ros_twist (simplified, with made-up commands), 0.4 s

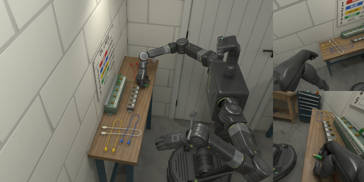R 469 -286 -1, -36 16 -92, 48 87 -4, 11, tips 17 29 107, 17 66 108, 6 44 74, -10 40 66, -22 39 59. L 347 402 257, 0 -34 -94, -100 0 0, 96, tips 15 12 123, 21 -106 124, 4 -106 125, -13 -107 122, -28 -104 102. Base. Camera 475 1147 1296, 4 -73 -69, -100 -5 0

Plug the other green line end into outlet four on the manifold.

right_twist: {linear: {x: -0.001, y: 0.001, z: -0.014}, angular: {x: 0.00, y: 0.00, z: 0.00}}
right_gripper: {position: 0.011}
right_thumb: {thumb_x: 0.000, thumb_y: 0.004, thumb_z: 0.000}
right_index: {index_x: 0.000, index_y: 0.000, index_z: 0.000}
right_middle: {middle_x: 0.000, middle_y: 0.000, middle_z: 0.000}
right_ring: {ring_x: 0.000, ring_y: 0.000, ring_z: 0.000}
right_little: {little_x: 0.000, little_y: 0.000, little_z: 0.000}
left_twist: {linear: {x: -0.002, y: 0.000, z: 0.000}, angular: {x: 0.00, y: 0.00, z: 0.00}}
left_gripper: {position: 0.096}
left_thumb: {thumb_x: 0.000, thumb_y: 0.000, thumb_z: 0.000}
left_index: {index_x: 0.000, index_y: 0.000, index_z: 0.000}
left_middle: {middle_x: 0.000, middle_y: 0.000, middle_z: 0.000}
left_ring: {ring_x: 0.000, ring_y: 0.000, ring_z: 0.000}
left_little: {little_x: 0.000, little_y: 0.000, little_z: 0.000}
cmd_vel: {linear: {x: 0.000, y: 0.000}, angular: {z: 0.000}}
